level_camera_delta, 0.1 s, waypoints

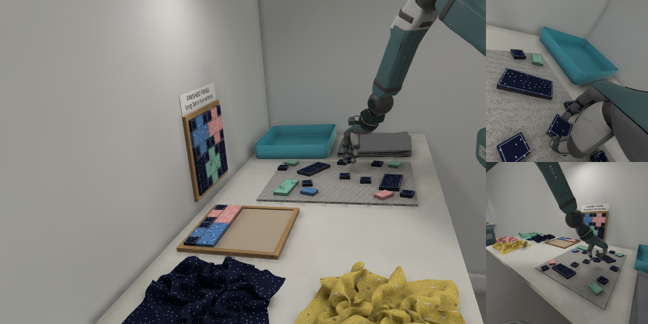R 323 458 1367, -18 98 -4, -21 0 98, 19, tips 15 22 124, 15 69 126, 6 44 72. Base. Camera 518, -3 30 95, 99 10 0

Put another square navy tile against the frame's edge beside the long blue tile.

R459501456500488500497t501502500i500499499m500500500 B500500499
